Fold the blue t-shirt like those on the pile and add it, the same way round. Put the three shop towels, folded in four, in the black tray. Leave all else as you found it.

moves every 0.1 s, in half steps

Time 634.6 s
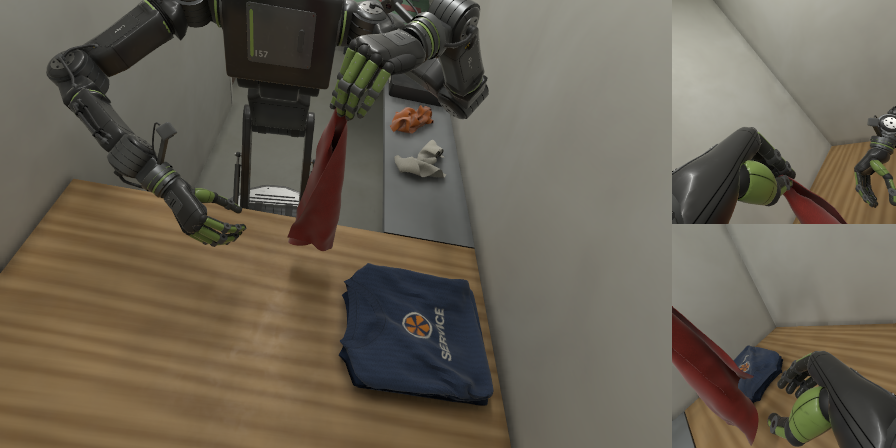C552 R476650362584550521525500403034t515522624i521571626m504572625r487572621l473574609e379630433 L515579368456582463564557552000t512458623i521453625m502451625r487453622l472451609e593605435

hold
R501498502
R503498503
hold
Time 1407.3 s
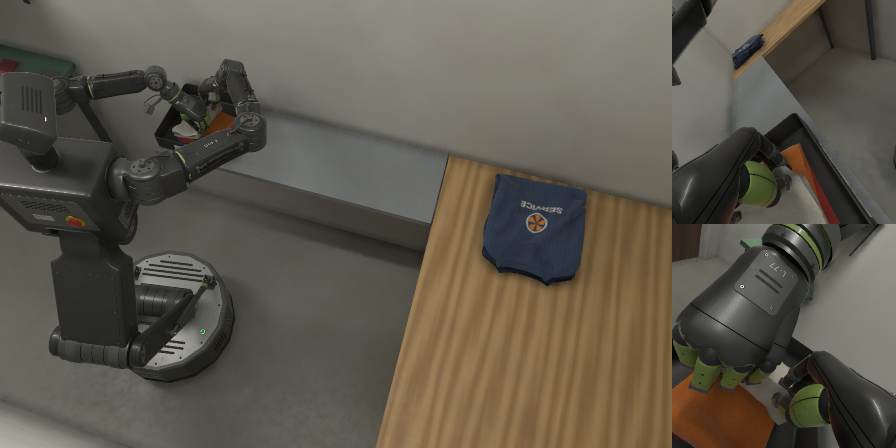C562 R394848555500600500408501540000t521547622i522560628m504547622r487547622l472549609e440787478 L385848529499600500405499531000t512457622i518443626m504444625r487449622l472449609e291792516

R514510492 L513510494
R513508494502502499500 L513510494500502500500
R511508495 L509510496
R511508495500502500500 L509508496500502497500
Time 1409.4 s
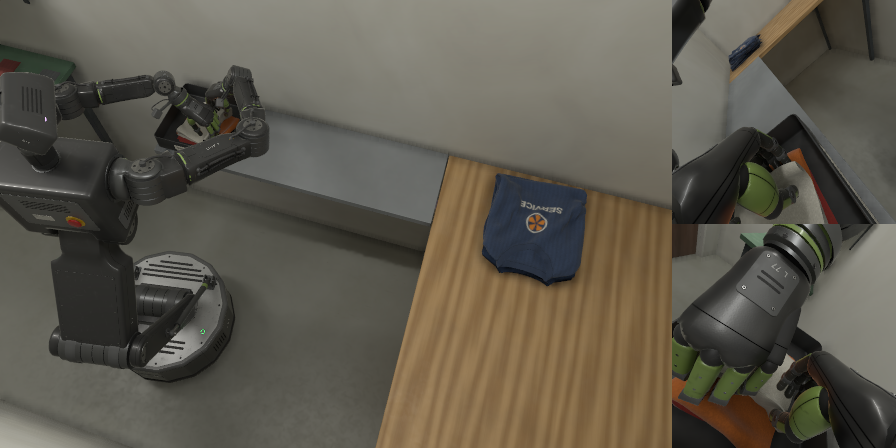C562 R399852553500600500409500542027t515525624i521569625m504567625r488564621l472569610e442789475 L389852528500600500406500533028t515475624i521432625m504431625r487432622l472433610e297795513

Rt500497501i500501500 Lt500503500i500498500m500499500
Rt500501500 Lt500499500i500501500
hold
Ri500499500 Ll501500500
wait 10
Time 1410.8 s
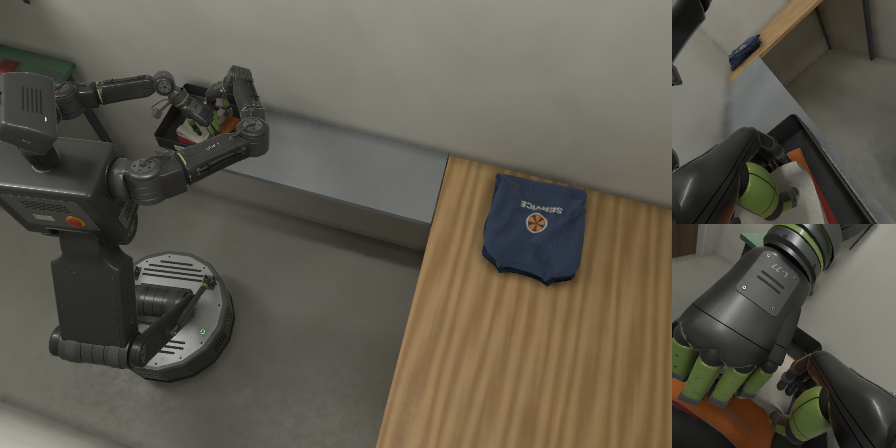C562 R399852553500600500409500542028t515525624i521568626m504569625r488569622l472571609e442789475 L389852528500600500406500533029t515475624i521432625m504431625r487431622l473429609e297795513

R500496497 L502498496
R507496495 L507498495
R511496495 L510496493
R514498492 L513496494
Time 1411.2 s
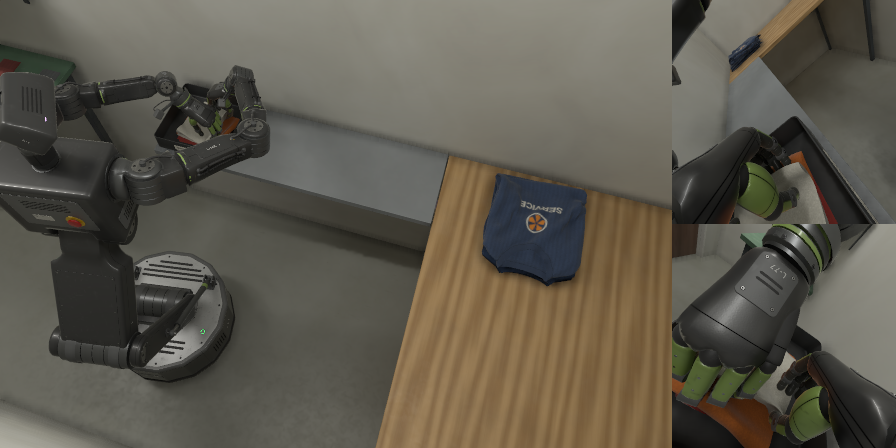C562 R401851553500600500409500542028t515525624i521568626m504569625r488569622l472571609e442789474 L391852527500600500406500533029t515475624i521432625m504431625r487431622l473429609e298795513

R516496491 L517496493
R519494492 L519494492
R519490492 L517490490
R517488490 L517486490
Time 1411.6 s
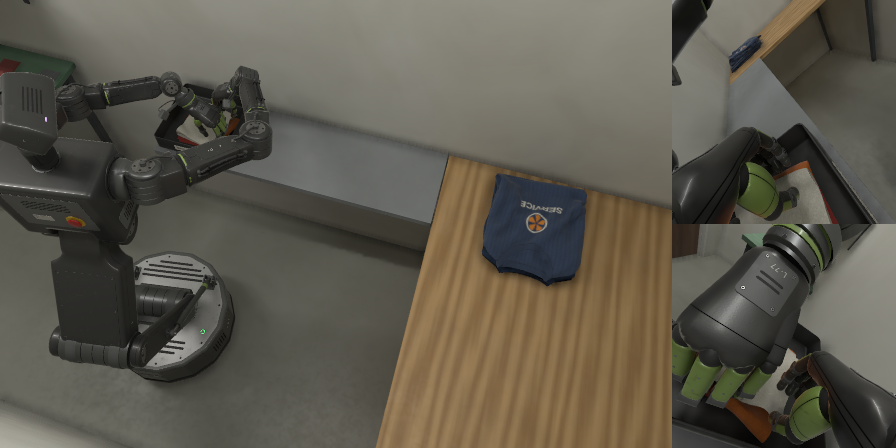C562 R405850551500600500409500542028t515525624i521568626m504569625r488569622l472571609e444789472 L396851525500600500406500533029t515475624i521432625m504431625r487431622l473429609e303794511

R513484494 L513484494
R509480496e504486499 L507482495
R505478497 L503480498
R502476496 L502476496e506482501
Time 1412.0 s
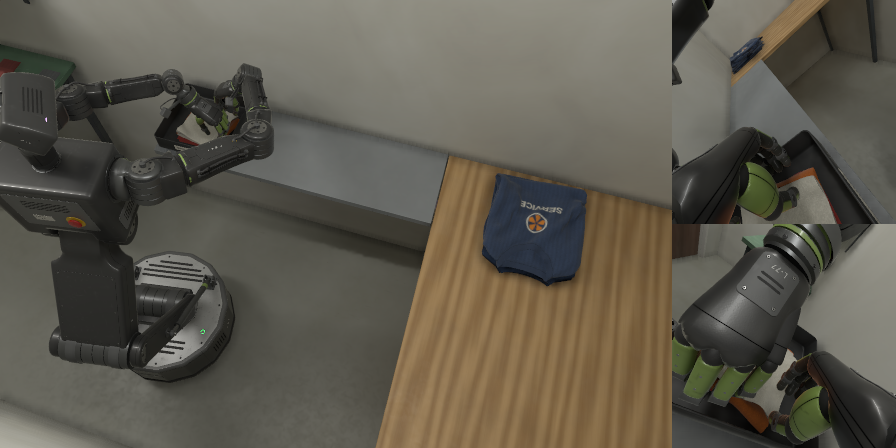C562 R407847551500600500409500542028t515525624i521568626m504569625r488569622l472571609e445786471 L398847525500600500406500533029t515475624i521432625m504431625r487431622l473429609e305793511

R499474496 L502474496
R500472497 L500474497
R499474498 L499474496
R499474498 L496474498
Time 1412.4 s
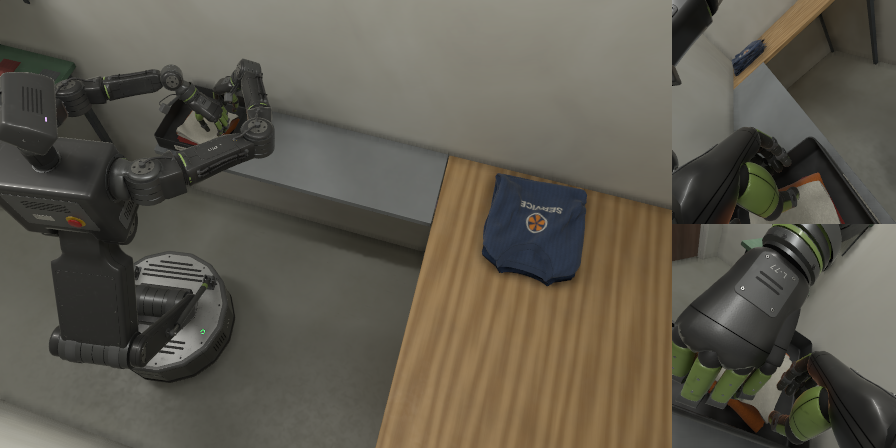C562 R408842551500600500409500542028t515525624i521568626m504569625r488569622l472571609e446784471 L398842524500600500406500533029t515475624i521432625m504431625r487431622l473429609e305789512

R499476498 L497476500
R496476498 L497476500
R496476498 L498474497
R496474498 L496474498
